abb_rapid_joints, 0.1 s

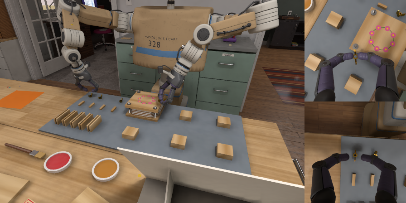R joints 115 37 -132 95 -73 30 50, 338 -349 40, -34 0 -94, -2 100 0, 26, tips 0 -22 130, 0 21 131. L joints 111 25 -111 112 -45 -4 -153, 427 61 94, 25 -43 -87, -86 -50 0, 8, tips 0 13 129, 0 -12 131. Torso joints 394. Base. Camera 1066 228 482, -82 -26 -50, -30 95 0
T_ROB_R: MoveAbsJ [114.7,36.7,-131.9,94.9,-72.9,30.4,49.7], vmax, fine, tool0;
T_ROB_R: g_MoveTo 26.1;
T_ROB_R: Set_thumb [0.0,-21.9,130.2];
T_ROB_R: Set_index [0.0,20.7,130.9];
T_ROB_L: MoveAbsJ [110.6,24.7,-110.9,111.6,-45.0,-3.9,-152.9], vmax, fine, tool0;
T_ROB_L: g_MoveTo 8.2;
T_ROB_L: Set_thumb [0.0,13.3,129.5];
T_ROB_L: Set_index [0.0,-11.5,130.6];
Set_torso [394.0];
Set_base [0.0,0.0,0.0];

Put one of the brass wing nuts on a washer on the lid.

T_ROB_R: MoveAbsJ [114.2,36.7,-132.0,94.6,-72.6,30.1,49.6], vmax, fine, tool0;
T_ROB_R: Set_thumb [0.0,-22.5,130.2];
T_ROB_R: Set_index [0.0,20.8,130.8];
T_ROB_L: MoveAbsJ [110.3,24.2,-110.9,111.0,-44.9,-3.9,-153.0], vmax, fine, tool0;
T_ROB_L: g_MoveTo 0.0;
T_ROB_L: Set_thumb [0.0,10.1,127.8];
T_ROB_L: Set_index [0.0,-7.4,128.0];
Set_base [0.2,0.2,0.0];
